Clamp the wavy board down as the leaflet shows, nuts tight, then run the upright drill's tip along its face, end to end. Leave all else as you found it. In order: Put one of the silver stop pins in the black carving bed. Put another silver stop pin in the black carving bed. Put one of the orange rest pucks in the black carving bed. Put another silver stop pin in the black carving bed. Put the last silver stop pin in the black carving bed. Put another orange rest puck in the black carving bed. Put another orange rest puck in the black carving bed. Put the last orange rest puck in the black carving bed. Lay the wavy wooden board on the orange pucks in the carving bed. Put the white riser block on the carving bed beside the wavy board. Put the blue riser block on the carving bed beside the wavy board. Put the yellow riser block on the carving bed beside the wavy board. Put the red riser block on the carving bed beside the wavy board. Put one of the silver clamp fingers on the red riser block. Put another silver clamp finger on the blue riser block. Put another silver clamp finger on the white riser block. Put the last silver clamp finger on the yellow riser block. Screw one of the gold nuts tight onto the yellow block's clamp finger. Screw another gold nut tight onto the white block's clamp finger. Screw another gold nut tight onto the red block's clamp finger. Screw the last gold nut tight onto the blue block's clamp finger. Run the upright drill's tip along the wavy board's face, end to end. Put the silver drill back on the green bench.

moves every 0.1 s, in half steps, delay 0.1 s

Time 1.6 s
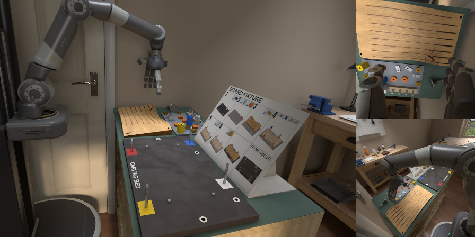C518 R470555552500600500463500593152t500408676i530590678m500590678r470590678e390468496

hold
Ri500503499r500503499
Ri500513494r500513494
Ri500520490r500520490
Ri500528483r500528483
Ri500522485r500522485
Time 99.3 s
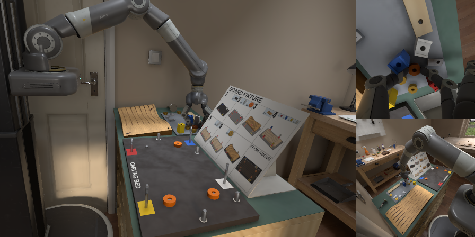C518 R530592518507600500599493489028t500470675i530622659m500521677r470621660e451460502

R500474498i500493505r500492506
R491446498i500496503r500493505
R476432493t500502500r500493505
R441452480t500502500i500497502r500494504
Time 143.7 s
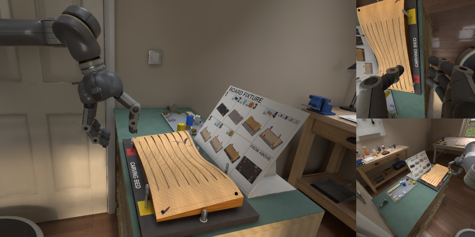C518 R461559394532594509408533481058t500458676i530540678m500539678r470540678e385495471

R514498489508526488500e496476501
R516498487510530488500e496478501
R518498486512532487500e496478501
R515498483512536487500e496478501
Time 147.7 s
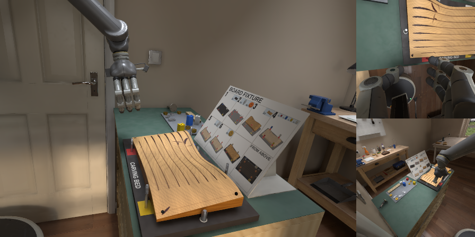C518 R454556457521596480519476405058t500458676i530540678m500539678r470540678e360435456

R467480550514538509500e498498500
R469480545512536510500e498498500
R470482543510534510500e498498500
R474482540508530509500e498500500
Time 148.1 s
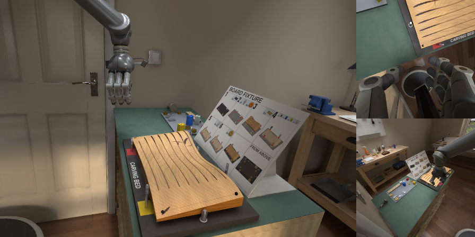C518 R447552468510599486491487401058t500458676i530540678m500539678r470540678e358434456

R477484535508526509500e498498500
R478484531508522509500e500498500
R481486526506518507500e500498500
R484488522505516505500e498500500
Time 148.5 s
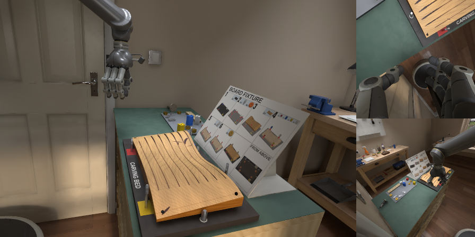C518 R442549475502599490474491404058t500458676i530540678m500539678r470540678e357433456

R488490519503512505500
R490494512503508504500
R493496508503506504500
hold
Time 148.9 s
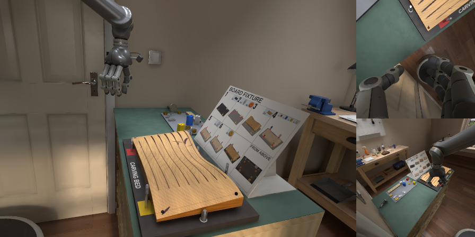C518 R439547480498600493465492407058t500458676i530540678m500539678r470540678e357433457

R500500502500500500500
hold
R500500500
hold
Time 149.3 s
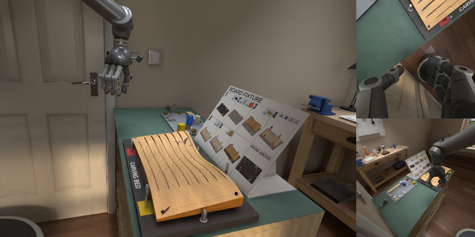C518 R439546480497600493464492407058t500458676i530540678m500539678r470540678e357433457

hold
Ri500501501m500501500r500501501
Rt500491503i500512502m500509502r500512502
Rt500474505i500543501m500526504r500543501
Rt500458503i500565491m500541502r500565491
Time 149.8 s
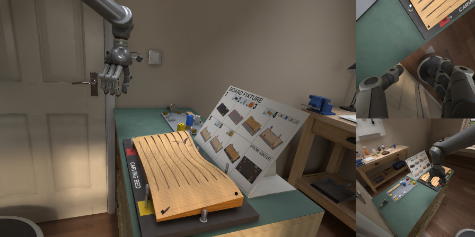C518 R439546480497600493464492407066t500454677i530546680m500544679r470546680e357433457

Rt500461499i500561483m500540498r500561483
Ri500544478m500527496r500544478
Rt500485496r500521487
Rt500490496i500513490r500513490
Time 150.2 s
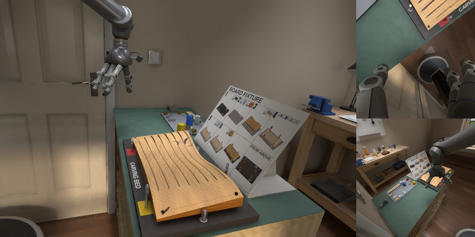C518 R439546480497600493464492407150t500414679i530616664m500588679r470616663e357433457

Rt500494497
Rt500502499m500496500
Rt500511500m500488500
R500498500t500512500
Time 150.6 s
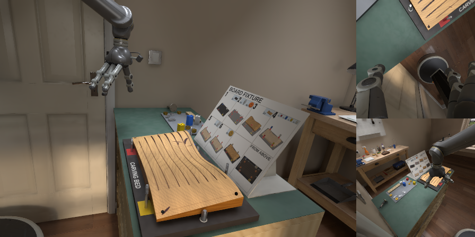C518 R439546480497600493464492407152t500409676i530624657m500589679r470624657e357433457

Rt500510499m500490499
Rt500508499m500490499
Rt500507499m500490499
Rt500506500m500489500
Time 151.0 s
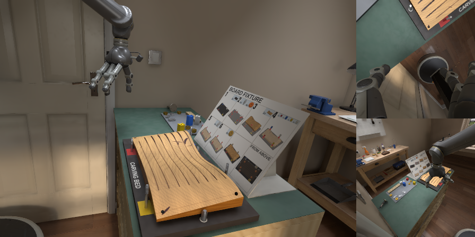C518 R439546480497600493464492407125t500423676i530625657m500572678r470625657e357433457

Rt500507500m500488500
Rt500507500m500487500 B502500499
Rt500508500m500488500 B510500492
Rt500509500m500488500 B524500482
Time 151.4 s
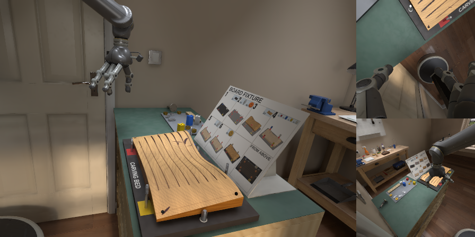C518 R439546480497600493464492407104t500431676i530625657m500558678r470625657e357433457

Rt500509500m500488500 B539499472
R506504501t500509500m500488500 B550498464
R504502497t500509500m500488500 B555498460
Rt500510500m500488500 B555498461
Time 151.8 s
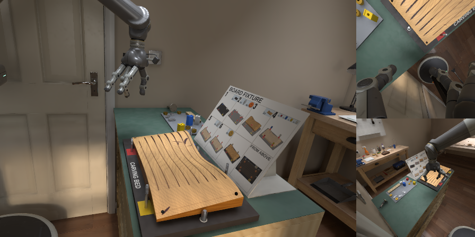C518 R460546473497600493455492411080t500440676i530625657m500544678r470625657e373433458

Rt500510500m500488500 B552498463
Rt500511500m500495500 B544499469
Rt500511500m500495500 B531499478
Rt500512500 B516500488
